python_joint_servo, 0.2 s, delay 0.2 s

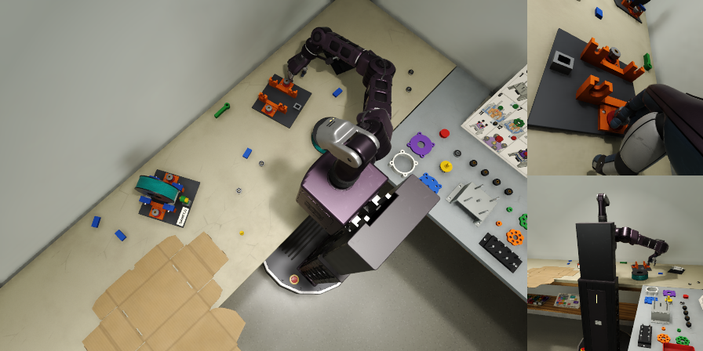R joints 46 59 -53 67 109 -71 -82, 481 -338 38, 0 0 -100, 26 96 0, 24, tips 12 12 104, 13 61 105, 6 36 62, -8 34 55, -18 33 50. Torso joints 693. Base. Camera -4 305 1305, 21 -20 -96, -70 -71 -1
arm.servo_j([0.806, 1.031, -0.927, 1.168, 1.898, -1.240, -1.431])
arm.gripper.move(0.024)
arm.move_thumb(0.012, 0.012, 0.104)
arm.move_index(0.013, 0.061, 0.105)
arm.move_middle(0.006, 0.036, 0.062)
arm.move_ring(-0.008, 0.034, 0.055)
arm.move_little(-0.018, 0.033, 0.050)
torso.move(0.693)
base.move(0.000, 0.000, 0.000)

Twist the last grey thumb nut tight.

arm.servo_j([0.806, 1.013, -0.936, 1.224, 1.868, -1.211, -1.365])
arm.gripper.move(0.027)
arm.move_thumb(0.012, 0.011, 0.104)
arm.move_index(0.014, 0.068, 0.105)
arm.move_ring(-0.008, 0.034, 0.054)
arm.move_little(-0.017, 0.033, 0.049)
base.move(0.000, 0.000, 0.001)
